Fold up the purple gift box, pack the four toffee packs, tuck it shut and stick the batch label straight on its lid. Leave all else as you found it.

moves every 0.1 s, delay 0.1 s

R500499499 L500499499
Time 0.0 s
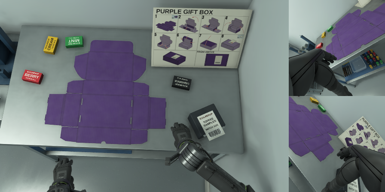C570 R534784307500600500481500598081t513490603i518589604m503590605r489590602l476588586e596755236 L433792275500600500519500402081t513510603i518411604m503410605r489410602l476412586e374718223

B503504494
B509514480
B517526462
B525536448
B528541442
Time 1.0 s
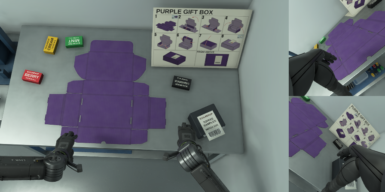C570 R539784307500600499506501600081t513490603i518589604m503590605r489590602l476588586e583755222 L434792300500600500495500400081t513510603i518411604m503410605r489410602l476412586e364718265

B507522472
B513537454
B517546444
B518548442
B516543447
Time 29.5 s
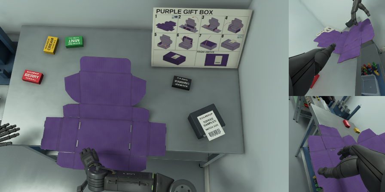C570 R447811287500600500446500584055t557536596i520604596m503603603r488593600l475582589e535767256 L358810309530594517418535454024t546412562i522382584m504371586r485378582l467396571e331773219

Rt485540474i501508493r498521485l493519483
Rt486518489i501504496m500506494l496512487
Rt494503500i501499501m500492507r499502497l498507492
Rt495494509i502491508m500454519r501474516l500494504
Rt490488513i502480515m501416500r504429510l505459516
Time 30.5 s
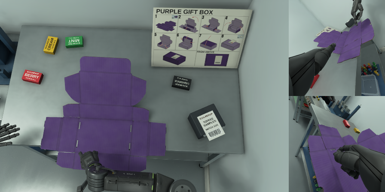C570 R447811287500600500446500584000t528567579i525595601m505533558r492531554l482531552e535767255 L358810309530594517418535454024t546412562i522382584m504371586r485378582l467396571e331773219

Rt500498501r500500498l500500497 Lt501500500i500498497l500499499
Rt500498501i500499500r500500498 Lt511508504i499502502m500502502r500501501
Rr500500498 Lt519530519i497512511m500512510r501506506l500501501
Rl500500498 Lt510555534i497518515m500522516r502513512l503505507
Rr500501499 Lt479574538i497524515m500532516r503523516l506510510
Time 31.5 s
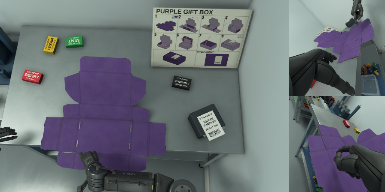C570 R447811287500600500446500584000t527566579i524592602m505534554r492531549l481532546e535767256 L358810309530594517418535454081t518507604i518410604m503408605r489408601l475411585e331773219

R514507491507500504500 L525496503499498502500t495496501i500508501m500505500r500506500l501504502
R525514484513500508500 L546494507497496504500t496495501m500505500r500506500l501504502
R534519478517500511500 L562493509496494506500t499496500i500505500m500505500r500506500l500502501
R539522474519500512500 L570491510496493506500t500498500i500501500m500501500
R539522472519500513500 L572491511496493506500t500491501i500505501m500502500
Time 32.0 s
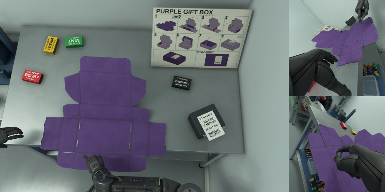C570 R454815284492599514447484583000t527566579i524592602m505534554r492532549l481532546e548774248 L371809311525596515419529450072t513503605i518419605m504417605r489418602l477419589e332773222

R538523472519500513500 L572491511496493506500t500499500i500500501m500502500e516493530
R538523473520500513500 L572491511496494506500t500495500i500503500e520490534
R539524473520501513500 L572491511496494506500t500490500i500505500m500504500e524487537
R539524473520501513500 L573491511496493506500t500486500i500508500m500504500
R539525473520500513500e535523431 L572491511496493506500t500506499i500496499m499500500
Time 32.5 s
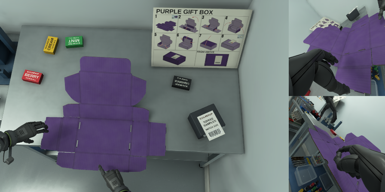C570 R468824275476589539453454576000t527566579i524592602m505534554r492532549l481532546e567788227 L398806316516598510422519441059t513494605i518425606m504420605r489419602l477419590e339769235

R539527474521500512500e529516433 L572491511496493506500t500511499m500498500
R536530477519499511500 L572492511496493506500m500498500
R529535486515499508500 L572492512496493506500
R520538496510499506500 L571493512496493506500i500499500
R511537506 L569498512496493506500
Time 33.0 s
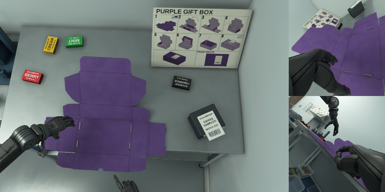C570 R482834268464572559462431561000t527566579i524592602m505534554r492532549l481532546e575794206 L426803321507600505426508433070t512502604i518420605m503419605r489419602l477419589e356763251

R505532511 L564505510496494505500
R502522509 L552519508497495504500
L537533505498496503500e537509517
L521543502e523514510
L510548500
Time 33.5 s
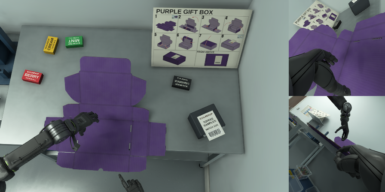C570 R484844271462569561464428559000t527566579i524592602m505534554r492532549l481532546e573798207 L447809325500600500431500428070t513502604i518419605m503419605r489419602l477419589e374764261

L503547499
L500543499
L499534499
L499524499
L499514499
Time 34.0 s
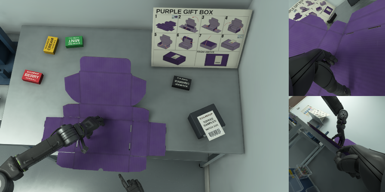C570 R484844271462569561464428559000t527566579i524592602m505534554r492532549l481532546e573798207 L449825325500600500432500427070t513502604i518419605m503420605r489419602l477419589e375771261

L499510498
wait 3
Lm501499502
hold
Lt501499500
R498500501
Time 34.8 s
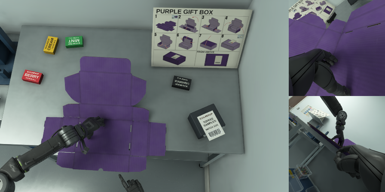C570 R484844271462569561464428559000t527566579i524592602m505534554r492532549l481532546e573798207 L449825325500600501432501427070t512502604i518419605m503420605r489419602l477419589e376771261

Lt502499500m501498502
Lt502499501
hold
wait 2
R500499502
R500498510
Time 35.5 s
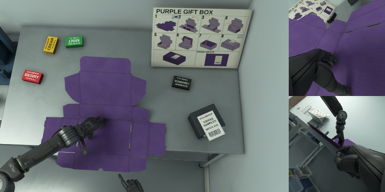C570 R484844271462569561464428559000t527566579i524592602m505534554r492532549l481532546e572799207 L449825325500600501432501427070t512502605i518419605m503420605r489419602l477419589e376771261

R501495518 Lt502499500m501497502
R501486519499499499500
R501474515498499498500
R502465511495498496500e508474506
R502459511493497495500e510467508
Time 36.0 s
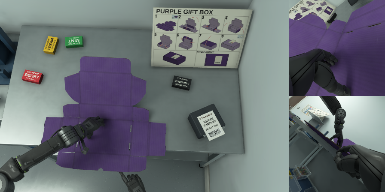C570 R484838277463571559462430560000t527566579i525589603m505534554r492532549l481532546e573795209 L449825325501600502432502427070t513502605i518419605m504420606r489419602l477419589e375771261

R503457515489497493500i499503499e509461512 Lm500497501
R503458519487497492500e506457517
R503461523483497489500e501454523 Lm501497501
R503465526481497488500i499506498e497449528
R503471530480496487500i499507498e492447532
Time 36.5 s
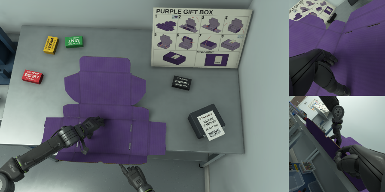C570 R486824284470585544452447569000t527566579i524587604m505534554r492532549l481532546e575779216 L449825325500600502432501427070t513501605i518419605m503419605r489419602l477419589e375771261

R504477534482495487500e486444534 Le501503500
R504485536485495489500
R505492536488495491500i499508497
R505498534491495493500 Lt502501500
R504502530494496494500i498509496
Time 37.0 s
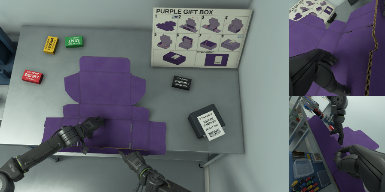C570 R487819295480595524440469574000t527566579i525588604m505534554r492532549l481532546e569761228 L449825325500600501432501427070t513501605i518419605m503419605r489419602l477419589e376771261

R503503522i497509496 Lm502498501
Ri497510496
R502502507499500499500i497508496
Lt501502500
hold
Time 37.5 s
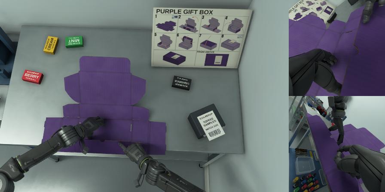C570 R488819300482596521437472573000t527566579i525598599m505534554r492532549l481532546e566756232 L449825325500600501432501427070t513501605i518419605m503419605r489419602l477419589e375771261

Ri498500500
hold
R500501501i498499501
Ri498498501e504512498
Ri498497502e505525497 Lt501503499
Re508536494 Lm502498500
Ri498497502e507542492 Le501506500
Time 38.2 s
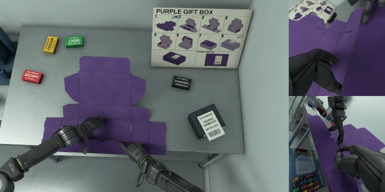C570 R488819300482596521437472573000t527566579i524597600m505534554r492532549l481532546e567762231 L449825325500600501432501427070t513501605i518419605m503419605r489419602l477419589e375771261

Re505545492
Re503545492 L499510498
Ri499497501e500546492 Lt500503500
Re498545492
Ri499496502e495546492 Lm501499501
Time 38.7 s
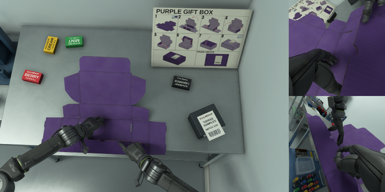C570 R488819300482596521437472573000t527566579i524596601m505534554r492532549l481532546e569779228 L449825325500600501432501427070t513501604i518419605m504419604r489419602l477419589e376771261

Ri499495502e492547492 Lm501499502
Re488549492
Re484551492
Ri499496501e479553492
R500502498500502500500i499496501e476554490
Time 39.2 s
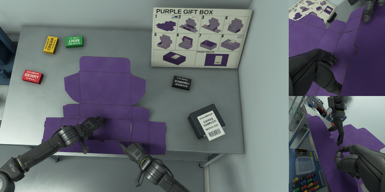C570 R488819300482596521437472572000t527566579i524593602m505534554r492532549l481532546e564797225 L449825325500600501432501427070t513502604i518419605m503419605r489419602l477419589e376771261

R499500485503504502500i499496501e483548480
R498498470506507505500e495536468 Lt500504500
R497502459510508508500i499497501
R497509455514508510500
R504519454513504509500i499500500
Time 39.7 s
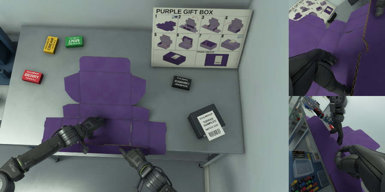C570 R487819292477593529444463574000t527566579i524589603m505534554r492532549l481532546e563811212 L449825325500600501432501427070t513502605i518419605m503420605r489419602l477419589e376771261

R513526457510499507500i500502500
R531524469503491502500i501503499 Lt499500500i500502501m501500501
R548519483497486497500i501503499 Lt500494501i500505501m500502500
R562514496493484494500 Lt500491501i500506501m500503500
R569509504492485493500 Lt500489501i500506500m501504500
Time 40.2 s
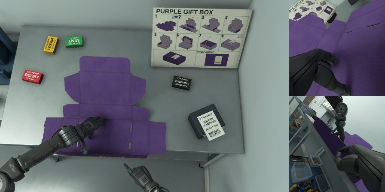C570 R496827279471589534440455566000t527566579i524591602m505534554r492532549l481532546e576796196 L449825325500600501432501427068t512501605i518422606m503419605r489419602l477419589e376771261

R555504506494489495500
R534499505497494498500
Lt501491501i500503501m501503501
R504499501 Lt501493501i500502501
Lt501494501i500501501m501502501
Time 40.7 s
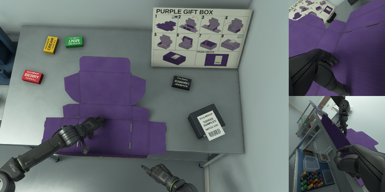C570 R513829280471592525430462561000t527566579i524592602m505534554r492532549l481532546e580785195 L449825325500600501432501427068t512501605i518423606m503419605r489419602l477419589e376771261

Lt500493500i500502500
R500500501 Lt501490501i500504500m501504500
R501496511500499500500 Lt501489501
R502491523500498500500 Lt501490501i500503500
R502488533500496500500 Lt501493501i500502501m500502501
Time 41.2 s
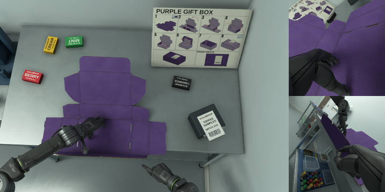C570 R513828283471593525430462560000t527566579i524592602m505534554r492532549l481532546e580787196 L449825325500600501432500427067t512501605i517422606m503420605r489419602l477419589e376771261

R501488537500495500500 Lt501495501i500501501
R497491538501492502500 Lt501496500
R493494538503489503500 Li500501500
R487497537504486505500 Lt501492501i500503500m500502500
R481500535505484507500 Li500502500
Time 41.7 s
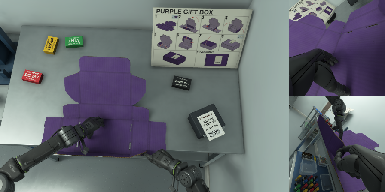C570 R512824297466591523424459551000t527566579i525591602m505534554r492532549l481532546e572798209 L449825325501600501432501427067t512501605i517423606m503420605r489419602l477419589e375771261

R476502531505483508500 Lt501494501i500501500
R471504528505483508500i500502499 Lt501496501i501500500m500501501
R468507523505483509500i500502499
R465509518504482509500
R463510510503481508500
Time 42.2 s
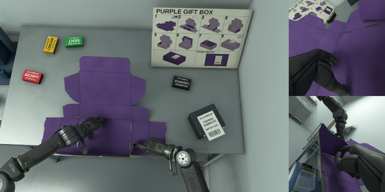C570 R501826308450585518420447530000t527566579i524592602m505534554r492532549l481532546e558807224 L449825325500600501432501427067t512501605i517423606m503421605r489419602l477419589e376771261

R462510503502480506500 Lt501495500
R465510492502483503500 Lt501494500i500501500
R470510484501487501500i500501500
R479508484 Lt500495501
R488505490500496500500 Lt500496501i500499500
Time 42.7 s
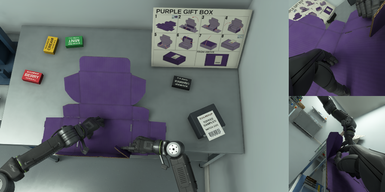C570 R489830305443582509419443511000t527566579i524593602m505534554r492532549l481532546e550811230 L449825325500600501432501427068t512501605i517423606m503420605r489419602l477419589e375771261

Lt500498501m500500501
hold
Ri501500501
Ri501499501 Lt501496500
Ri501500500 Lt501494500i500501500m500501500
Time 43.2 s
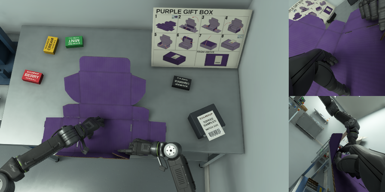C570 R488830304443582508419442510000t527566579i524593602m505534554r492532549l481532546e549811230 L449825325500600501432501427067t512501605i517423606m503420605r489419602l477419589e376771261

hold
Ri501500500 Li500501500
R506498506500502500500i501501499 Lt501496501i501500500m500501501
R515494514500506500500 Lt500498501i500499500
R526490516500511499500e512490498 Lm500500501
R534488512499517496500i500498500 Lt500499500
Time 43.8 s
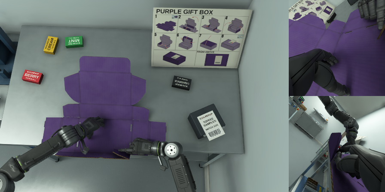C570 R490829306443582509419442513000t527566579i525594601m505534554r492532549l481532546e550810230 L449825325500600501432501427068t512501605i517422606m503420605r489419602l477419589e376771261

R539488503498520494500 Li500498500
R540489494497522492500 Li500499500
R542493497497523491500
R543498506496523492500 Li500498500
R543501519496524493500 Lt501500500
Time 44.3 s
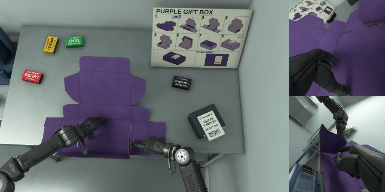C570 R506826307455587521421450537000t527566579i525592601m505534554r492532549l481532546e563805220 L449825325500600501432501427068t512501605i517422606m503420605r489419602l477419589e375771261

R541502530496524494500
R536499538495524493500
R531496544494523492500
R523495550494520492500e487483533
R515497554496515494500e477486540
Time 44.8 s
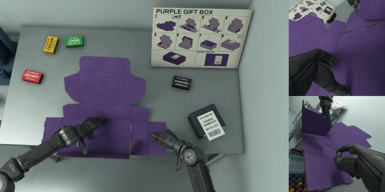C570 R521826320471592526433461563000t527566579i525592601m505534554r492532549l481532546e563799225 L449825325500600501432501427068t512502605i517422606m503420605r489419602l477419589e375771261

R507501556498511496500e468488545
R502504556499508498500
R495507550
R487508541500501499500
R479510529500498499500
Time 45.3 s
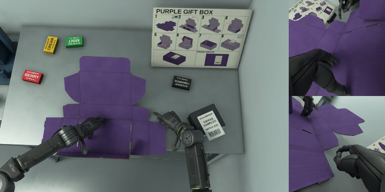C570 R524827341477594526441465573000t527566579i525592601m505534554r492532549l481532546e548795242 L449825325501600501432501427068t512502605i517423606m503420605r489419602l477419589e375771261

R474510519500497499500
R476508511501497499500
R484505506 Lt500501500
hold
hold
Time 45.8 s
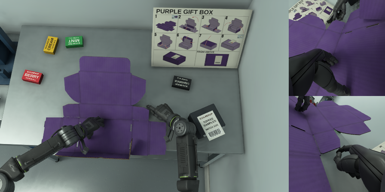C570 R516830347477594526438465570000t527566579i525592601m505534554r492532549l481532546e540794248 L449825325501600501432501427068t512502605i517423606m503420605r489419602l477419589e375771261

hold
R499499499500499500500
R499495490500495500500
R499489481500492500500
R498483475500491500500
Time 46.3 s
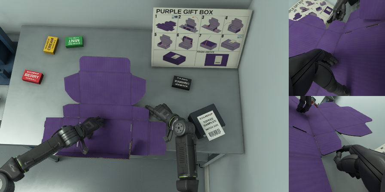C570 R516828345476594525435465568000t527566579i524592601m505534554r492532549l481532546e542795246 L449825325501600501432501427068t512502605i517423606m503420605r489419602l477419589e375771261

R496478474499493500500i500499501
R491478475499494500500i500499501
R485479476499495500500
R479483478500495500500
R474487479500494500500i501501500
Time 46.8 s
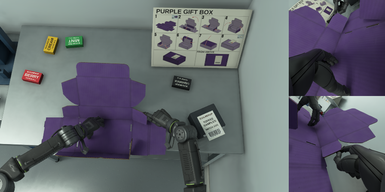C570 R512820335475594523430466563000t527566579i524591602m505534554r492532549l481532546e551796240 L449825325501600501432501427068t512502605i517423606m503420605r489419602l477419589e375771261

R470492482500494500500e506501495
R467498485499494501500e501502498
R466504489499494501500i501501500
R466508493500494501500
R466512500500494500500i501502499
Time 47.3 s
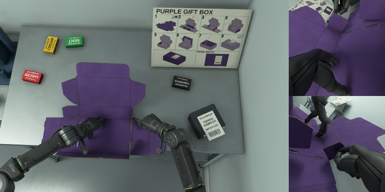C570 R501819330473594521426465557000t527566579i524592603m505534554r492532549l481532546e551797239 L449825325501600501432501427068t512502605i517423606m503420605r489419602l477419589e375771261

R468515507500495500500
R473518514500496500500i501502499
R477519517500497500500
R485515514i501501499
R491509508500499499500i501499500
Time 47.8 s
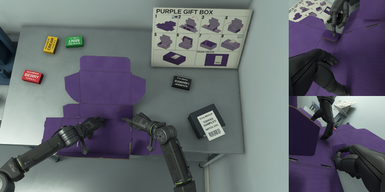C570 R490826334471594519423465553000t527566579i525594602m505534554r492532549l481532546e542799244 L449825325501600501432501427068t512502605i517423606m503420605r489419602l477419589e375771261

hold
Ri500499500
hold
Ri499499500
hold
Ri499498501
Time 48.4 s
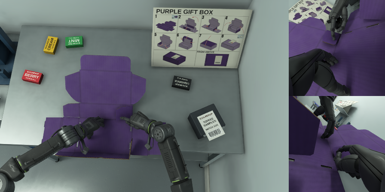C570 R489827335472594519422466553000t527566579i525593601m505534554r492532549l481532546e541799245 L449825325501600501432501427068t512502605i517423606m503420605r489419602l477419589e375771261

R500501501i499498501
hold
R500501501
hold
Ri499499500
hold
